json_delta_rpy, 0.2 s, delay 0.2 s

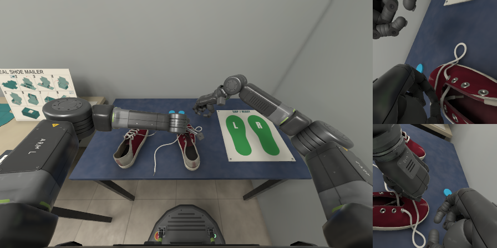R 545 -80 150, -8 4 -100, 48 88 0, 3, tips 17 34 106, 18 60 108, 6 43 74, -10 40 66, -21 39 60. L 511 31 68, 11 27 -96, -92 40 1, 0, tips 18 -38 106, 19 -53 108, 7 -44 67, -10 -41 59, -21 -41 53. Base. Head 0 46. Camera 101 -1 602, 65 0 -76, 0 -100 0

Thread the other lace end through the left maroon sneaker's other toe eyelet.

{"left": {"grip": 0.06, "index": {"index_x": -0.7, "index_y": 1.1, "index_z": -0.4}, "middle": {"middle_x": -1.0, "middle_y": -2.0, "middle_z": 2.1}, "ring": {"ring_x": 0.0, "ring_y": -0.9, "ring_z": 1.0}, "little": {"little_x": -0.2, "little_y": 0.1, "little_z": 1.4}}}
